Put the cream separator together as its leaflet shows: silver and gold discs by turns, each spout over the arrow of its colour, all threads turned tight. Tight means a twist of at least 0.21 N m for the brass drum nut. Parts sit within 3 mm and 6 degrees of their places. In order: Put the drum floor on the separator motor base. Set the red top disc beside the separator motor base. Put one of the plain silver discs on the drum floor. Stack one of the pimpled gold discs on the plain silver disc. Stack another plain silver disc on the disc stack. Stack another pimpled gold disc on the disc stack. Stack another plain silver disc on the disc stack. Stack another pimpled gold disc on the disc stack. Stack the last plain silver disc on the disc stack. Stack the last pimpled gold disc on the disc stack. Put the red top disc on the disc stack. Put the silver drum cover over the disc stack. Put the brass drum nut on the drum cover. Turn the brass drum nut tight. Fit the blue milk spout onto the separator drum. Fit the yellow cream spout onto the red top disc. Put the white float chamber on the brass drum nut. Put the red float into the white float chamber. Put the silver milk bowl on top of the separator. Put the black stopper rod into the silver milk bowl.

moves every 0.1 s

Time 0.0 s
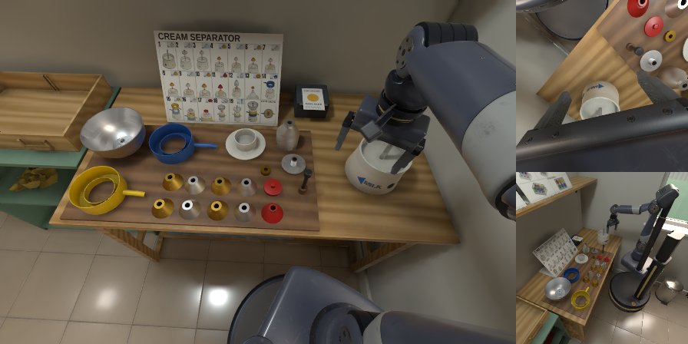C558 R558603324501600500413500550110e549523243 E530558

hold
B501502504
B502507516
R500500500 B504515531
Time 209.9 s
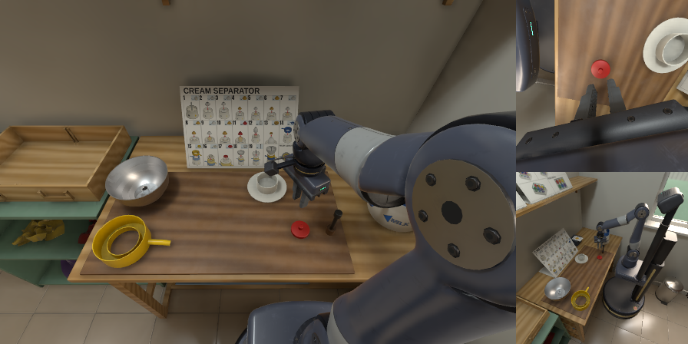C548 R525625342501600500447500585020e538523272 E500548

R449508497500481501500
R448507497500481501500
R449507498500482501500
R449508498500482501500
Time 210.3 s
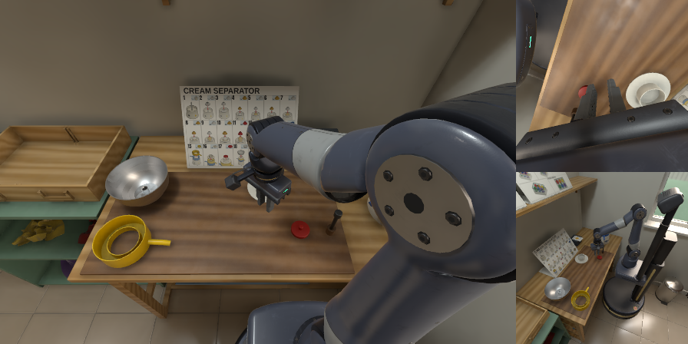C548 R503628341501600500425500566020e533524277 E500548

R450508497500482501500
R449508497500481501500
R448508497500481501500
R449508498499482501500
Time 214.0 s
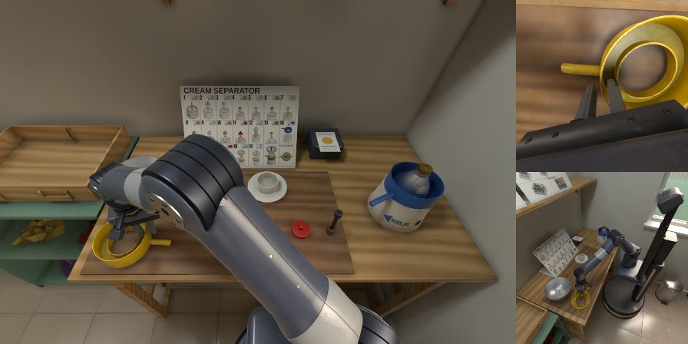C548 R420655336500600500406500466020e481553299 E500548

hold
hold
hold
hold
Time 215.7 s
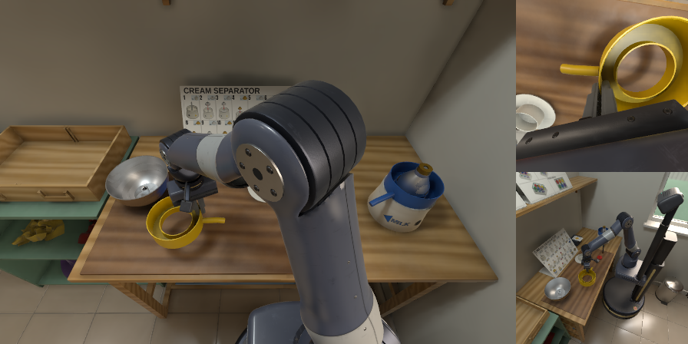C548 R463637344499600500409499458004e511532293 E500548

R554484509500497499500
R553484509500497500500
R553483509500497500500
R554483510
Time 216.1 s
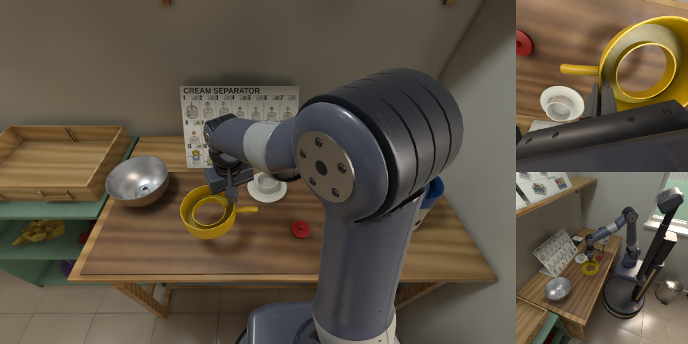C548 R486631348499600500412500453004e524528288 E500548

R553484510500498500500
R553484509500497500500
R553484509500497499500
R553484510500497499500
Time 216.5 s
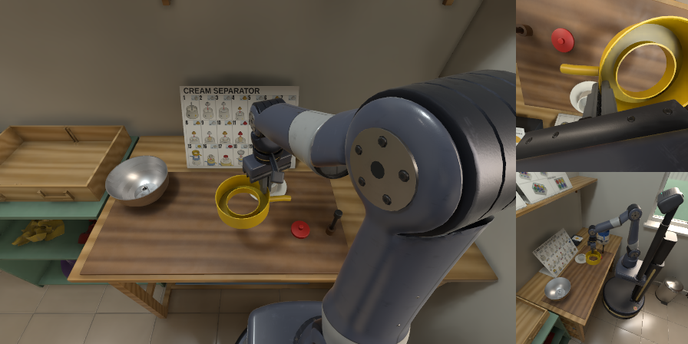C548 R508624352499600500413499450004e532525283 E500548

R554484510500497500500
R553484510500497500500
R553484510500497499500
R553484510501497499500
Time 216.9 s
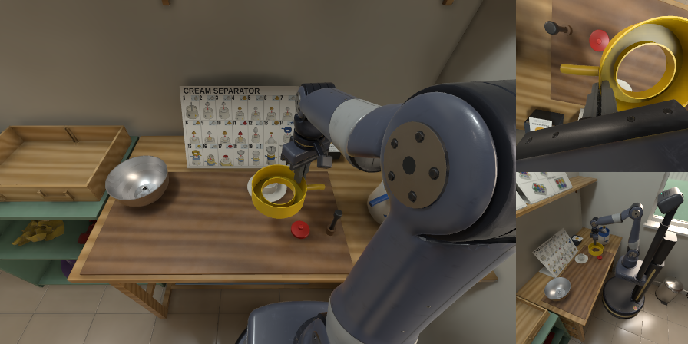C548 R531617356500600500416499446004e537524281 E500548

R554484510501497500500
R554484510500497500500
R554484510500497499500
R554484510500497499500
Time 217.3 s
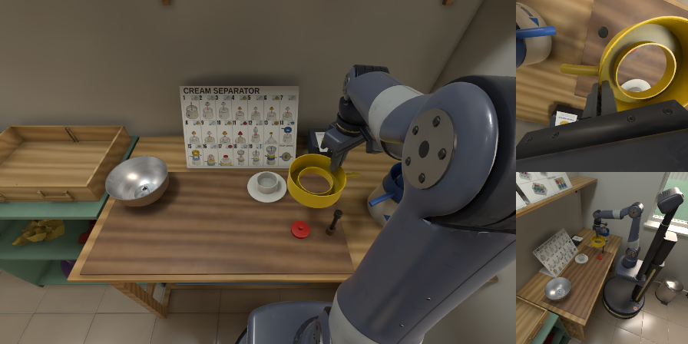C548 R554611360499600500418500442004e542525282 E500548

R553484510500497499500
R554484510500497500500
R553485510500497500500
R553485509500497499500
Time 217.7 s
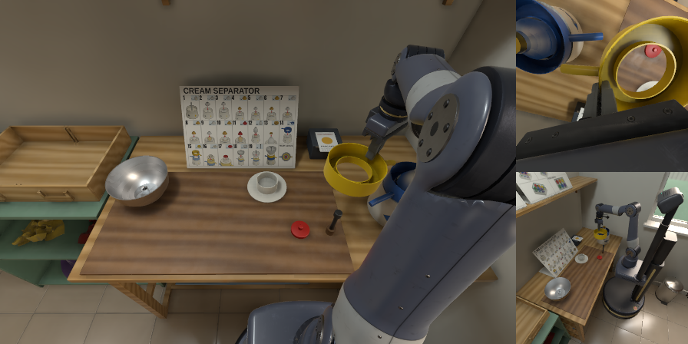C548 R576604365499600500421499439004e548527289 E500548

R553485509500498499500
R553485509500498500500
R553485509500497500500
R553485509500497499500
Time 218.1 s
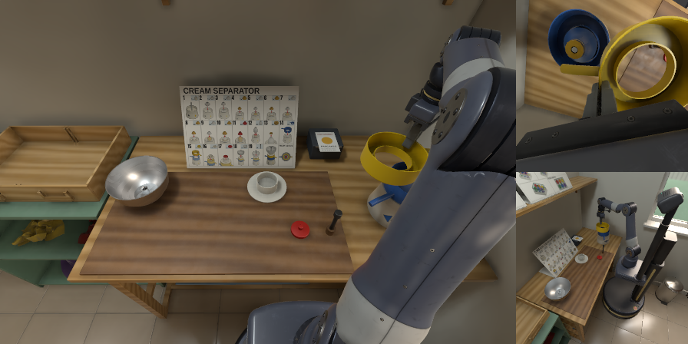C548 R599597369499600500424499435004e558531297 E500548

R552489509500497499500
R549494508501497500500
R542502506501498500500
R532511504
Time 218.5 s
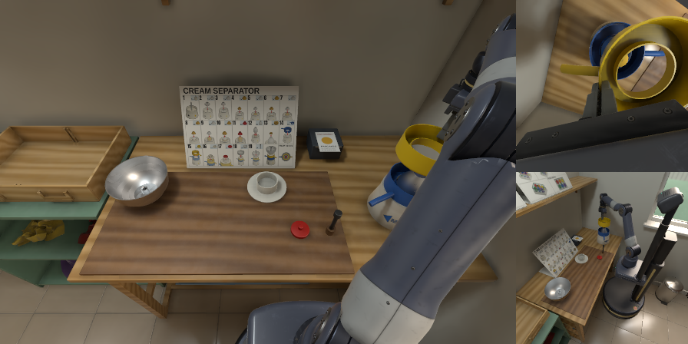C548 R620595373499600500426500432004e570540306 E500548

R518521503500499499500
R508528501
R502532500
R500531499
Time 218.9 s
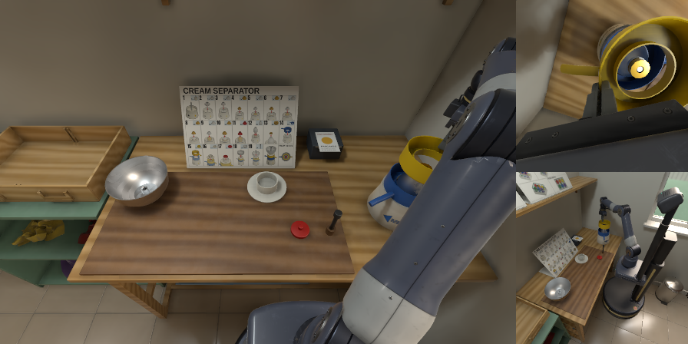C548 R625606374500600500427500432004e574543308 E500548

R499525499
R499517499
R499508499
hold
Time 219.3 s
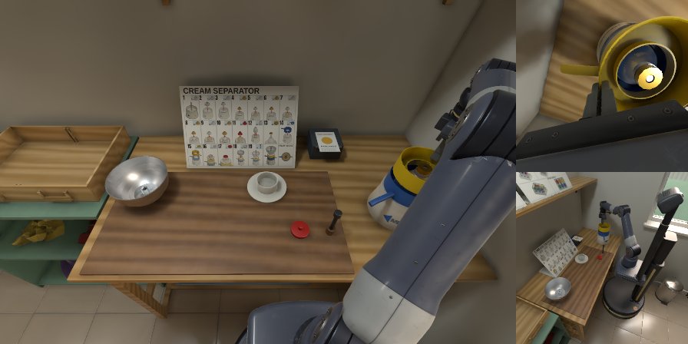C548 R625615374500600500427500432004e574543309 E500548

R499499499
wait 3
R499499499
R498499499
hold
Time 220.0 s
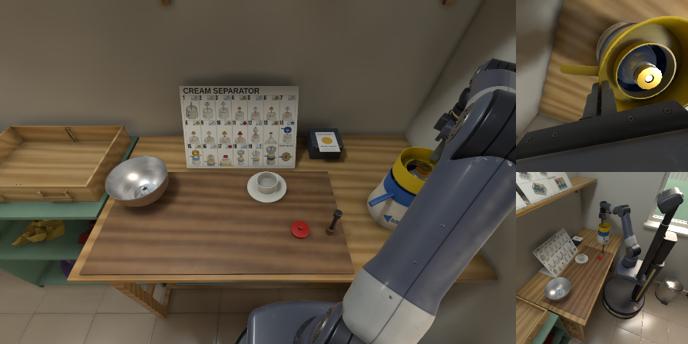C548 R625615374500600500427500432004e574543309 E500548

hold
hold
R499502499
R499505499
R499506499
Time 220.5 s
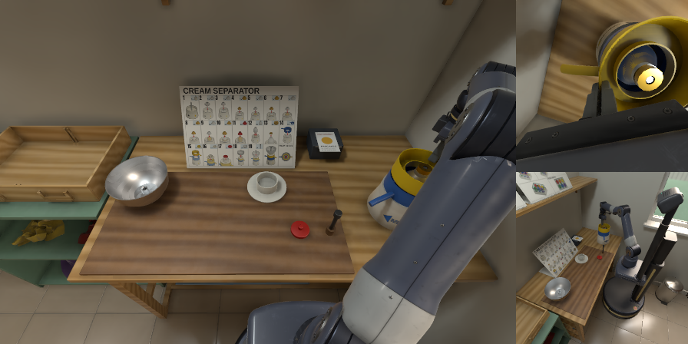C548 R625616374500600500427500432004e574543309 E500548

R500505499
R500503499
hold
hold
R499500500500500500514
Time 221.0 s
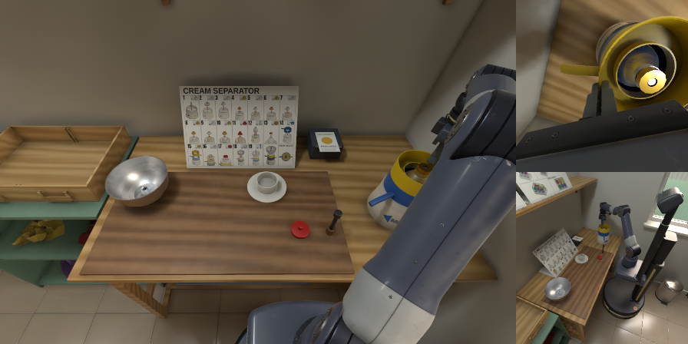C548 R625617374500600500427500432004e574543309 E500548

hold
hold
hold
R500496499
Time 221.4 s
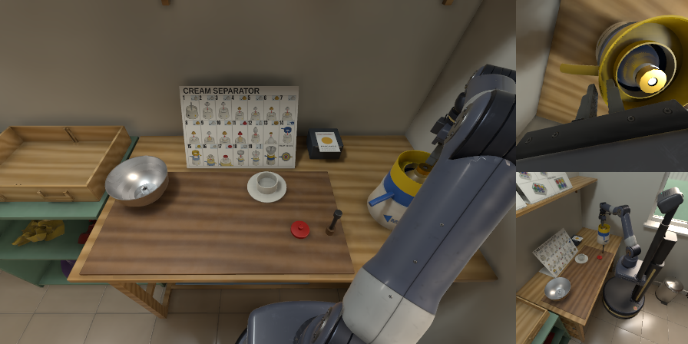C548 R624618374500600500427500432018e574544309 E500548

R500490499
R498479499
R494468500
R484467501500500500540
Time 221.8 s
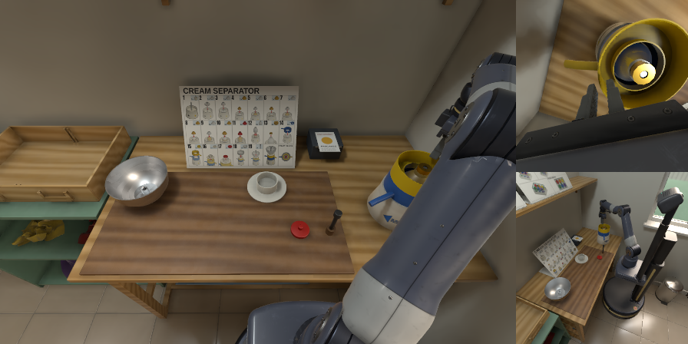C548 R623609374500600500427500432018e573542308 E500548

R474474502500500500540
R463486503500500501540
R453499504500500501540
R447509505500500500540
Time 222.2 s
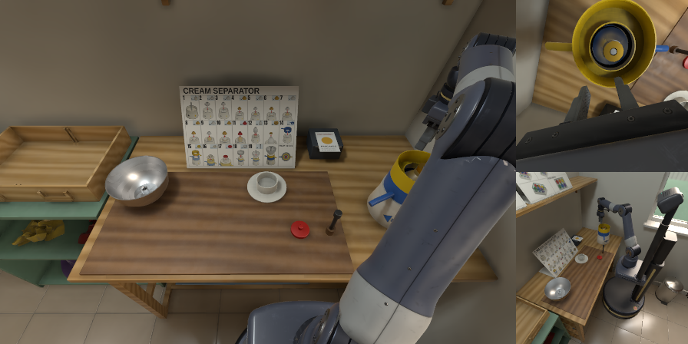C548 R608603375500600500427500432047e565537305 E500548

R447515504500500500540
R447517504500500500535
R448518504
R449517505
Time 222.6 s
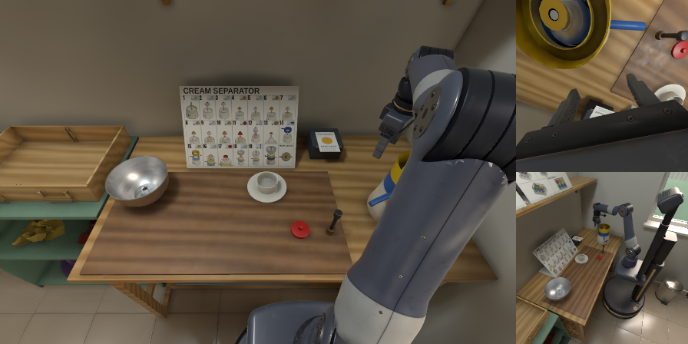C548 R586611377501600500427500432083e555533302 E500548

R448518505
R448518504
R448518504
R449517504
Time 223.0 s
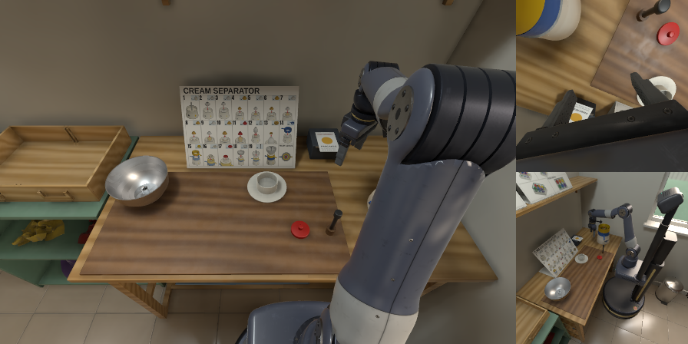C548 R564619379501600500427501432091e547532303 E500548

R448517504
R449517504
R449518504
R449519504
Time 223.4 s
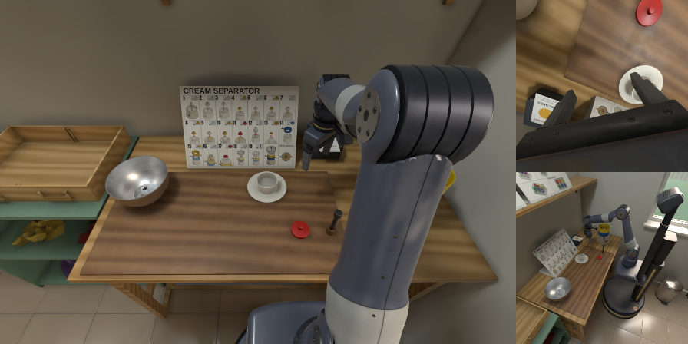C548 R541627381501600500427501432091e540533306 E500548

R449518504
R449519504
R450521504
R456523504
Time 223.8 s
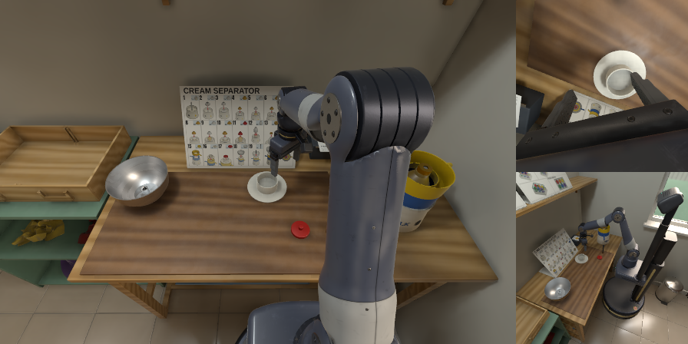C548 R519635383501600500427501432091e531537311 E500548

R463526503
R475524502
R488519500
R497511499
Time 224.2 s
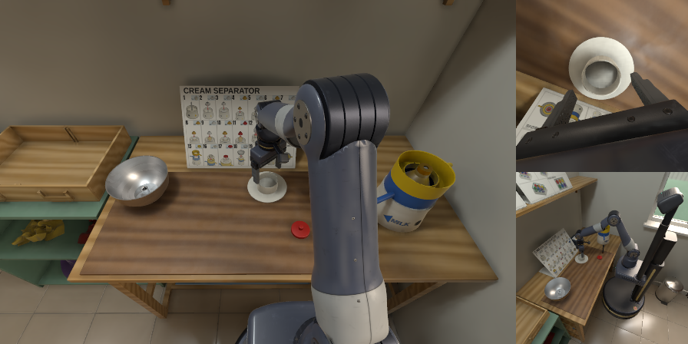C548 R508646384500600500427500432091e525541317 E500548

R500504499
hold
hold
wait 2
R502499499
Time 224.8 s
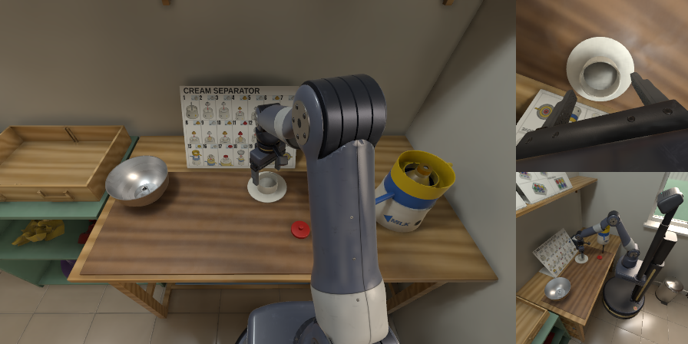C548 R507647384500600500427500432091e525542317 E500548

hold
hold
hold
R502505500
R502512501
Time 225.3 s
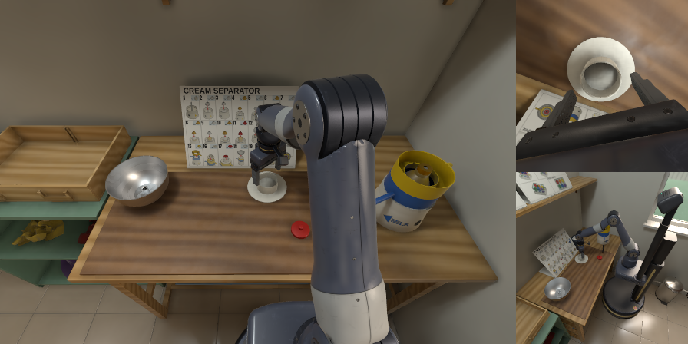C548 R508647385500600501427500432091e525542318 E500548

R502520500
R501523499500500500500
R501520499
R501512499
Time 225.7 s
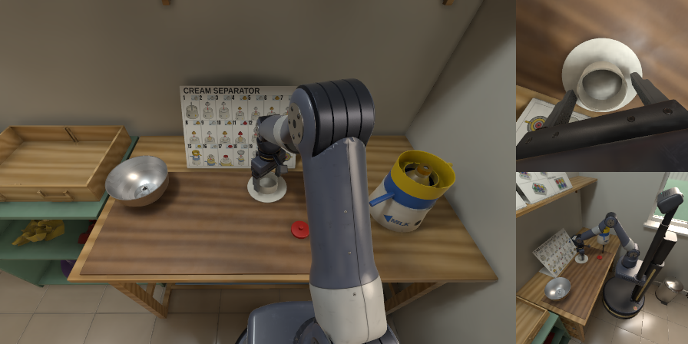C548 R508657385500600500427500431091e524546322 E500548

R501505499
hold
hold
R500499500500500500492
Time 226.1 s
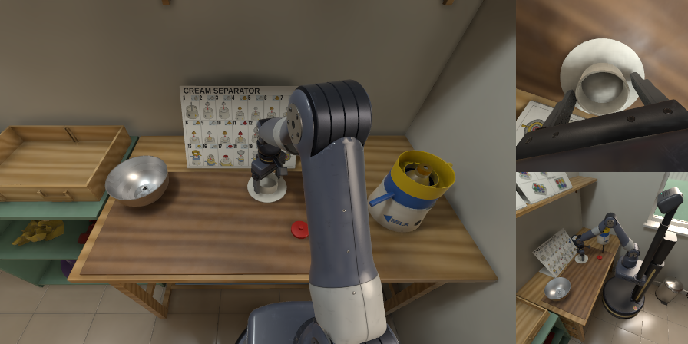C548 R508658385500600500427500431091e524546322 E500548

hold
R501500499500500500492
R501499499500500500492
R501499499500500500492
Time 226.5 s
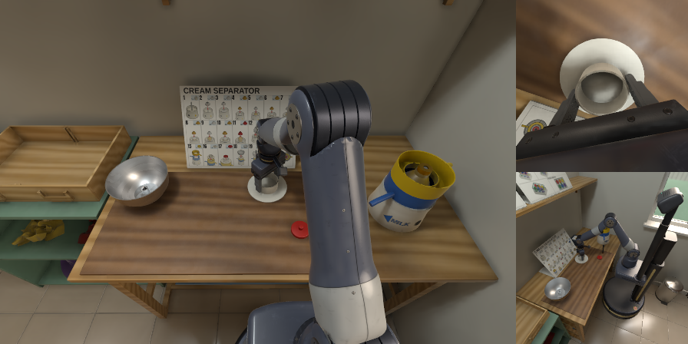C548 R508658385500600500427500431075e524546323 E500548

R500499499500500500492
hold
R501499499500500500492
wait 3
R500493500
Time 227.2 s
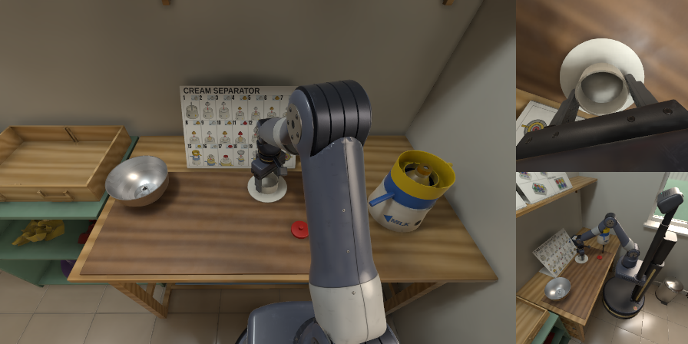C548 R508658385500600500427500431074e524546323 E500548

R500485500
R501472499
R503462499
R507454498
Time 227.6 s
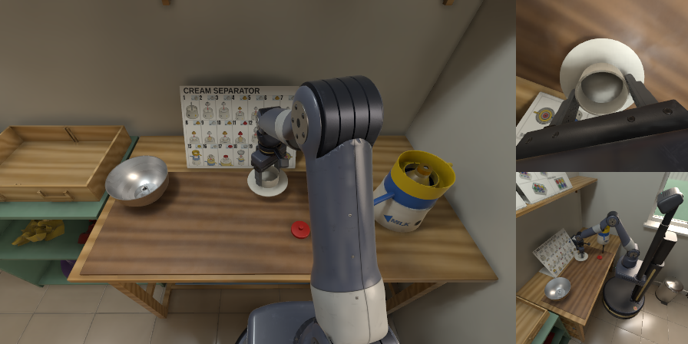C548 R509647385500600500427500432074e525542318 E500548

R513451497
R522453495
R531458493
R538464491
